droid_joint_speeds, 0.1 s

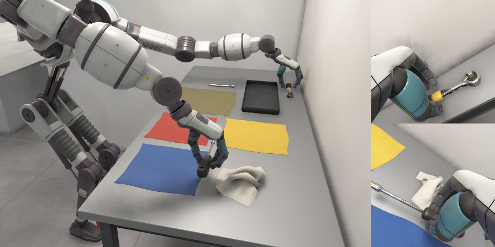R joints -19 128 18 93 96 -21 32, 810 -482 924, 0 1 -100, 100 5 0, 20, tips 22 40 152, 29 79 154, 6 82 155. L joints 96 26 -34 43 38 -57 4, 1072 400 900, 11 0 -99, -99 -4 -11, 38, tips 21 -29 153, 30 -87 155, 6 -87 155. Torso joints 406. Base. Camera 967 -1256 1435, -25 86 -44, 96 28 0

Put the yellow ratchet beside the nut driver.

[0.01, 0.00, -0.01, 0.01, -0.01, 0.00, 0.01, 0.95, 0.000, 0.000, 0.000, 0.000, 0.000, 0.000, 0.000, 0.000, 0.000, -0.02, -0.02, 0.01, -0.08, 0.00, 0.09, -0.05, 0.68, 0.000, 0.000, 0.000, 0.000, 0.000, 0.000, 0.000, 0.000, 0.000, 0.000, 0.000, 0.000, 0.00]
